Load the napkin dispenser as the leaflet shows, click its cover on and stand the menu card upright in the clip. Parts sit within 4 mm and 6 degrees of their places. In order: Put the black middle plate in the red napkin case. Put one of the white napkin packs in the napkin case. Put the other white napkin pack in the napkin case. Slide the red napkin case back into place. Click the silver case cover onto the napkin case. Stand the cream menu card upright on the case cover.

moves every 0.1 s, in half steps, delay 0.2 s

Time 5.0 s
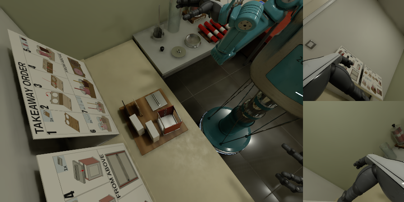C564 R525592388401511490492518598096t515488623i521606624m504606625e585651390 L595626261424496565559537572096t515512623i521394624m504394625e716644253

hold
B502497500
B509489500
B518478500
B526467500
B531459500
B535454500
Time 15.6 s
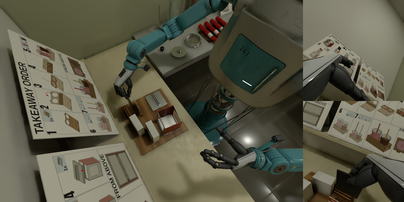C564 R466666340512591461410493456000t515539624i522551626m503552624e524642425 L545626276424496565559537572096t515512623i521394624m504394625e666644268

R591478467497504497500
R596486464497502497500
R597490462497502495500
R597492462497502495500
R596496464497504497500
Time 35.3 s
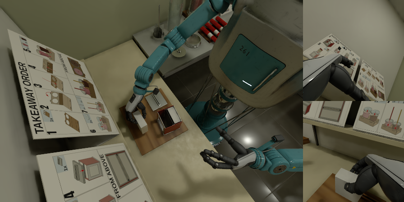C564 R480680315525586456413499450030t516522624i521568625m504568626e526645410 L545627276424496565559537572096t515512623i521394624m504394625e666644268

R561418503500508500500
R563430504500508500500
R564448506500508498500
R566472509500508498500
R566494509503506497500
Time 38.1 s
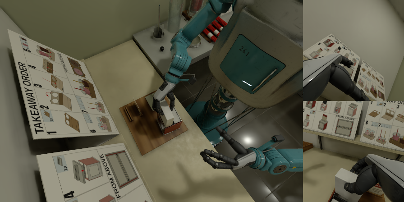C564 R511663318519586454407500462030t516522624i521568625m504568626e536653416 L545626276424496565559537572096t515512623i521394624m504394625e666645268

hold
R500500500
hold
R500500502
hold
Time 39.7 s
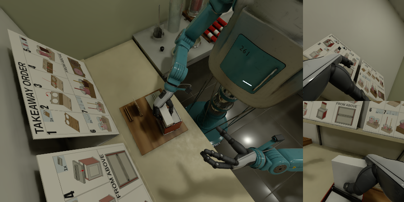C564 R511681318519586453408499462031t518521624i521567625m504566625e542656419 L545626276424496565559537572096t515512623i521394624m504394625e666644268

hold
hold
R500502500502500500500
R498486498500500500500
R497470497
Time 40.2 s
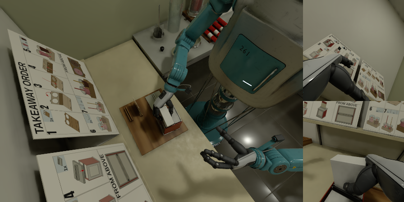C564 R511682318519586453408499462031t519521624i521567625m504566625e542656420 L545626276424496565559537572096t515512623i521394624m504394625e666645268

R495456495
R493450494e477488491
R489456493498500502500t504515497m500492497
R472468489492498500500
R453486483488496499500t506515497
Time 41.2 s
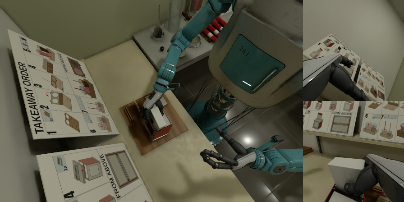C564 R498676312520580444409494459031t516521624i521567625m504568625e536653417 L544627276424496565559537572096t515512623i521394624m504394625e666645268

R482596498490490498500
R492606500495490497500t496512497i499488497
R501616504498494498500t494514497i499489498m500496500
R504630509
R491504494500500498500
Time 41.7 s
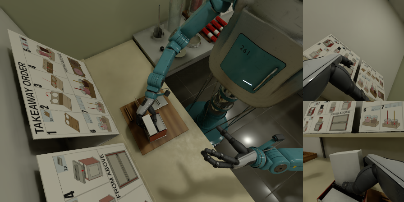C564 R491686308524570433414484452029t523520624i521567625m506563620e532650416 L546626277424496565559538572096t515512623i521394624m504394625e666644268

hold
hold
hold
hold
hold
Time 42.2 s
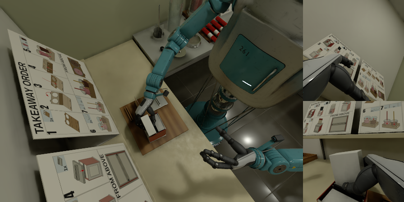C564 R490685307524570433413484453030t521519624i520566625m505563623e532650416 L545626276424496565559537572096t515512623i521394624m504394625e666645268

hold
hold
Rt497518496m500498500
Li500499500
Lt500505498i500493497m500497498
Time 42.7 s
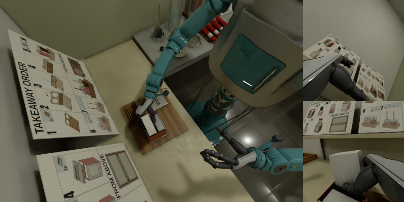C564 R490685307524570433413484453030t521519625i520566625m504563623e532650416 L545626276424496565559537572096t515512623i521394624m504394625e666645268

Lt500513494i500486493m500489494
Lt500519488i500480486m500485490
Lt500518486i500481485m500481486
Lt498511490
Lt500505494m500492493
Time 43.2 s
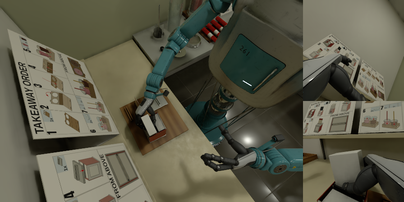C564 R490685307524570433413484453030t521519625i520566625m505563623e532650416 L545626276424496565559537572096t515531612i521376613m504378615e666645268

hold
hold
R502512498t498511498i500496499 L487518503499502494500t500497504i500505504m500504504
R504512499t500502500i500499500m500499500 L472536508499504487500t500491508i500511509m500510509
R506510499t500499500i500501500m500501500 L459556511496506481500t500491508i500502502m500501500
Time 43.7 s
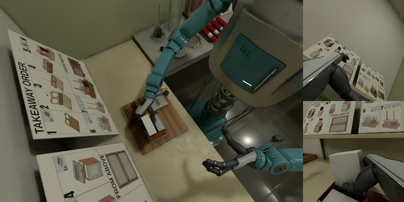C564 R490685307524570433413484453030t521519625i520566625m505563623e532650416 L545627276424496565559537572096t515536607i521371607m504370608e666645268

R505508503t500499500i500502500m500502501 L449570515494508474500t500488507i500508504m500504501
R500496510503502495500i500503500m500504501 L443578518493510470500t500501499i500504503m500504503
R494482517508504492500t500499500i500503500m500504501 L442580520493512470500t500502498m500503503
R493472515512504491500t498494500i500510500m500512501 L442582520491512469500t500502499i500502502m500503504
R496470509516504493500t496490500i500515501m500517502 L442582522489514469500m500503503
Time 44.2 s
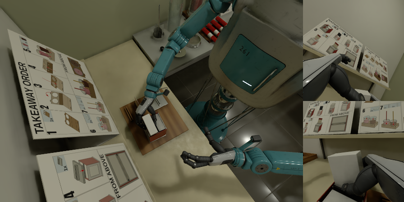C564 R490684308525570433413486453035t521516625i520569625m505565623e532650416 L532644281430514570571526566096t515526615i521381616m504378615e656641262

R497472503517504498500i501513500m500516501 L440582521487514468500
R500476498518502500500t496497500m500509501 L440582521486514470500t500499501
R501478496518502500500i501503500 L440582521486514470500t500494503i500506503m500504501
R504480493518502502500 L440582521484516472500t501481507i500515505m500509502
R504482491520502502500m500501500 L442578522484516472500t500501500i500498499m500499500
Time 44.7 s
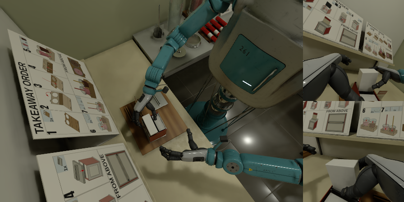C564 R489677310525578443411496455062t516507625i521584625m504584625e529648416 L517667287446538575584512554096t515525616i521383617m504382618e634632255

R504482491520500504500 L447574525483514476500t500506498i500493497
R504484491518500504500 L460556524487510483500
R505484489518502504500 L474538523492506490500
R505484487517502506500 L489520514t500501499
R507486487519500506500
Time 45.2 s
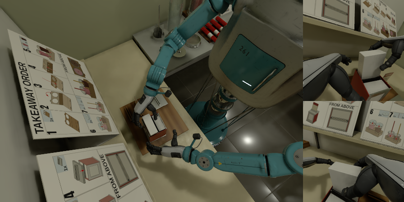C564 R490673308522587457410501456062t515508625i521585626m504585625e526645409 L505685293465556575591500542096t515524617i521383617m504382619e606623262

R507488487519500506500 L500502500
R505486487517500506500
R505486487517500506500
R505488487517500506500
R505490487515500505500
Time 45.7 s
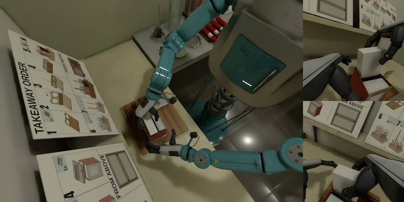C564 R491669306517594471410503457062t515508625i521585626m504585625e524641400 L504687294466557575591500542096t516524616i521383617m504382618e603623264

R507492489513500505500
R504494493510500502500
hold
hold
hold
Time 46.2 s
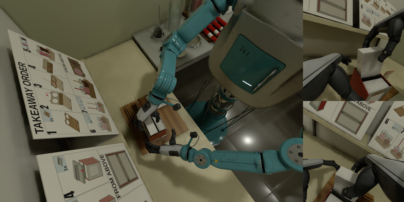C564 R492667303514598483410505458062t515508625i521585626m504585625e523638393 L504687294466557575591500542096t516524616i521383617m504382618e603623264

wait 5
R498500502
hold
hold
hold
R500498498500498498500t500504500i500496500m500495500 L496506509t500495503i500504503m500506503
R503494497501496496500 L492512517
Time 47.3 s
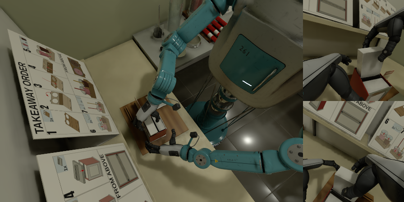C564 R492667304514597483410505457062t515508625i521585626m504585625e523637392 L504687294466557575591500542096t516524616i521383617m504382618e603623264

Ri500496500m500495500 L491516521i500505503m500505503
Rt500503500i500496500m500495500 L492516519i500506503m500504503
R500500498t500504500i500495500m500495500 L491514521t500499501i500505503m500504503
Ri500495500m500495500 L492514519t500499501i500504503m500505503
Rt499504500i500494500m500495500 Lt500497502i500504503m500505502
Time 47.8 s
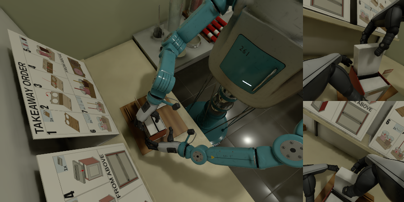C564 R492666303516597483411507456051t516512625i521580626m505578625e522637392 L502690299466557575591500542096t516519619i521390621m504389623e602626268

Rt499504500i500494500m500495500 L499504504t500494503i500506503m500506501
Rt500504500i500493500m500495500 Li500501500m500505500
Rt500505500i500493500m500495500 L500500500t500494502m500505500
Rt500505500i500493500m500495500 Lt500499500m500505500
Rt500506500i500498500m499500500 Lm500505500
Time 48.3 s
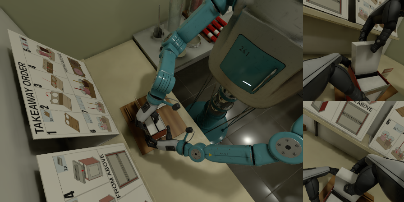C564 R492666303516597483411507456037t515518625i521570626m505570625e522637392 L501692300466557575591500542096t515514622i521393624m504397625e600628270

Rt500504499i500496499m500499500 Lm500505500
Rt501510498i500492498m500497499 Lm500505500
Rt501515496i499488496m500494498 Lt500496501i500504501m500501500
Rt501516496i499487496 Lt500490503i500507502m500502500
Lt500484504i499510503m500505500
Lt500483504
hold
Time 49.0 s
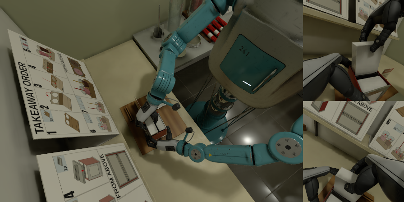C564 R492667303516597483411507456031t515521624i521567626m504568625e522637392 L501692300465557575591500542096t515513622i522397625m504403625e600628270

Lt501485503
hold
R499496506494500499500
R498492510488500497500
R496490516486500499500
R496486516484500498500e496506536
R496482516484500498500
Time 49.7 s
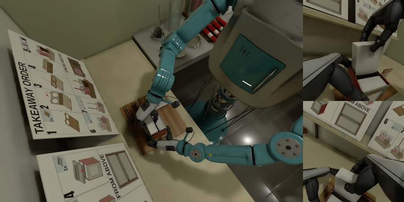C564 R492666304517596478411506456031t515522624i521567626m504568625e522638394 L501691301466557575591500541096t515512623i522397625m504403625e600627270

R494480517482500498500 L502506498498498498500
R495478515484502498500
R495482511486502497500
R497482505
R498486500
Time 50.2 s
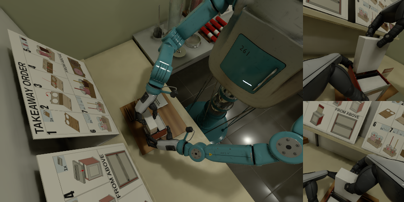C564 R491662307518592465410500456030t515522624i521567625m504568625e522640403 L501692300465558574591500542096t515511623i522397625m504403625e600627270

R498490498
hold
hold
hold
hold
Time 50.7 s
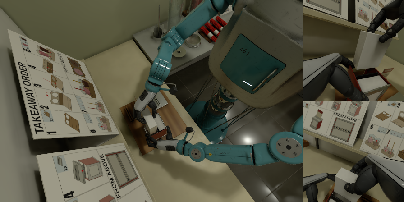C564 R491659307518591463410500456030t515522624i521567625m504568625e522640404 L501692300465558574591500542096t515511623i522397625m504403625e600627270

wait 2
R500502500498500500500
R500506502495500497500
R499510504495500495500
R500510502 Lt502486503m500506501
R500512500
R500510500
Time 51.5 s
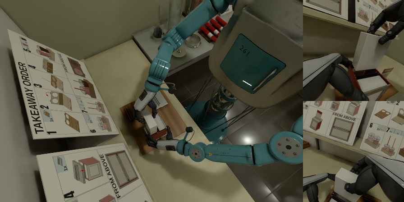C564 R491661308520590460410501456030t515522624i521567625m504568625e522641405 L501692300465558574591500542096t515511623i522397625m504403625e600627270

R500510500
R500508500
R500508500
R498508500
R500510500
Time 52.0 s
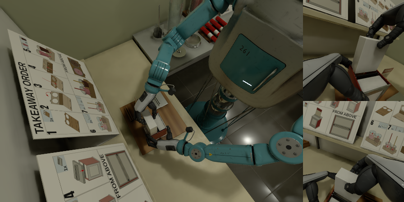C564 R491663308520590461410501456030t515522624i521567625m504568625e523642405 L501692300465558574591500542096t515511623i522397625m504403626e600627270

R500510500
R500508500
hold
hold
hold
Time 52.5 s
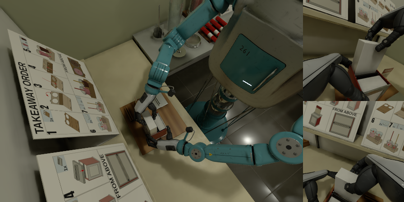C564 R491666307521590461410501456030t515522624i521567625m504568625e524642405 L501692300465558574591500542096t515511623i522397625m504403626e600627270

R500522500500500502500
R500548500
R500564502498500502500
R500566502498500502500
R500562502 Li498507502
R500550500500500502500
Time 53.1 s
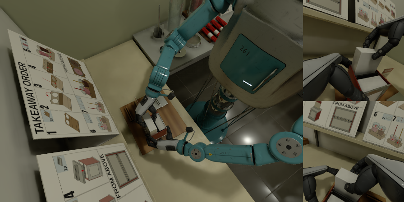C564 R491674307520589460410500456030t515522624i521567625m504568625e526645406 L501692300465558574591500542096t515511623i522397625m504403626e600627270

R500526500
hold
R500500502
hold
R500500500
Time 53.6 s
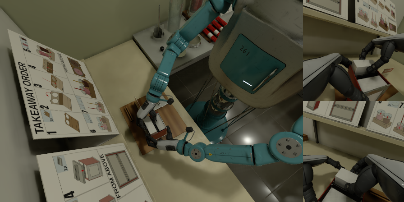C564 R491684308519589459410499456030t515522624i521567625m504568625e530648407 L501692300465558574591501542096t515511623i521397625m504403626e600627270

Rt500508499i500494499m500497499
R500502500t501500500i500499500m500499500
R500492502t500499500i500501500m500501500
R498474508t500499500i500502500m500502500
R498466520502500502500t500499500i500502500m500503500
R499474539503498503500t500498500i500503500m500503500e485492538
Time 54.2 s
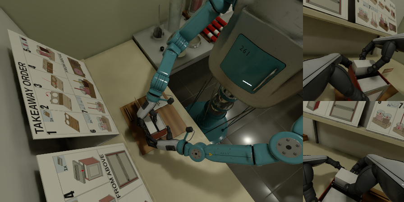C564 R491683308519589459410499456034t515519624i521568626m504569625e530648407 L501692300465558574591501542096t515511623i521397625m504403626e600627270

R504490564507498504500t500493500i500510500m500509500
R509506588509500504500i500510500m500509500
R514524600511500505500t500496500 L507500504
R516540600513498505500t500499500m500503500 L518500510
R518554592513498505500 L531500517500500500500
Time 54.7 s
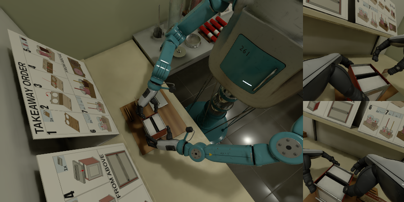C564 R492680324516592464411498455050t515513625i521579626m504579625e528647419 L501691300465558574591501542096t515511623i521397625m504403626e601627270

R521564587513498505500 L542500524
R522568585513498505500 L546500525
R520568583513498505500 L546500525t499487503i500508502m501507500
R517562569512498503500 L544500524
R515550551508500502500e515492534 L544500524
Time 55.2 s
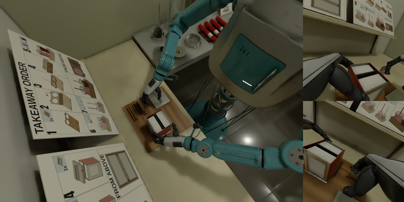C564 R497695348511596476411499454052t515513625i521580626m504580625e534646440 L510691304465558573590501543095t517510623i520397625m504402626e609630265

R509532531504500501500 L542500524
L538502523t499488502i500507502m501513500
R501504504502500500500 L527502514t501489502i500510500m500507499
Lt500491501i500511500m500506499
L505502505t500492501i500511500
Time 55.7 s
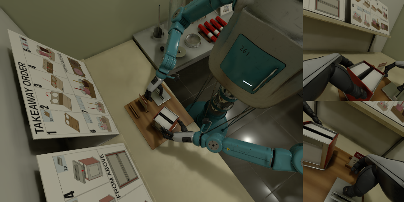C564 R500704357510597480412500453052t515513625i521580626m504580625e538645448 L520691309465558574590501543076t515498626i520403627m504411626e619634262

Lt501494500i501509500m500503500
L499500506t501498499i501506500m500502500
Lt501505499i501502500m500499500
hold
Lt501502499i500502500m500501500
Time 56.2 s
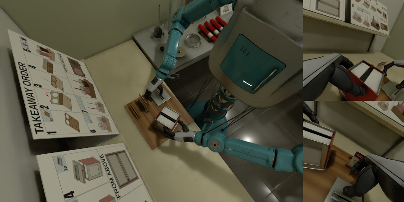C564 R500704357510598481412500453052t515513625i521580626m504580625e538645448 L521692310465558574590501543065t514492626i521410626m504416625e621634261

Li500504500m500501500
hold
Lt500498500i501505500m500502500
Li501505500
Lt500505499i501498499m500494500
Lt500518496i501485497m500478498
Lt501522494i501478494m500471496
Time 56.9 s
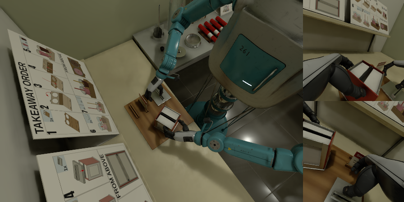C564 R500704357510598481412500453052t515513625i521580626m504580625e538645448 L521692310465558574590500543067t515495625i521409625m504417625e621635262

Lt500520494i500482495m500477496
Lt500511496m500488497
L500498498
L500486498
L501470496
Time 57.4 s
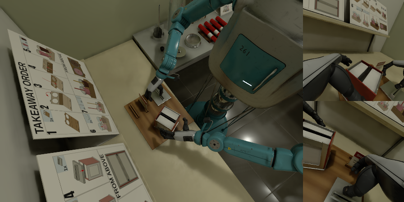C564 R500704358510598481412500453052t515513625i521580626m504580625e538645448 L521692310465558574591501542096t515520618i521386619m504385621e621634262

L501460494
L501462494
L498472500495494497500e495474485
L496484507489488493500
L495490515486482491500
